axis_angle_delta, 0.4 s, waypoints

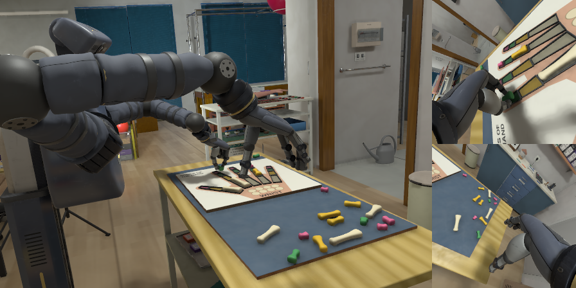R 398 -434 251, 0 0 -100, 100 0 0, 96, tips 15 -12 123, 21 106 124, 4 106 125, -13 107 122, -28 104 102. L 525 234 61, -3 19 -98, -98 -18 0, 5, tips 15 -32 124, 16 -58 126, 7 -45 63, -11 -43 56, -22 -42 51. Base. Camera 86 -1029 463, 31 92 -23, 94 -34 -8

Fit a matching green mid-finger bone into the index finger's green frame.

right position: 0.0 0.0 0.0
left position: 0.1 -0.1 -1.5; rotation: 0.01 0.02 -1.00 0.5; gripper: 0.0; thumb: 0.1 -1.1 -0.4; index: 0.2 1.1 -0.4; middle: 0.0 0.0 0.0; ring: 0.0 0.1 0.0; little: 0.0 0.0 0.0
base: 0.0 0.0 0.0
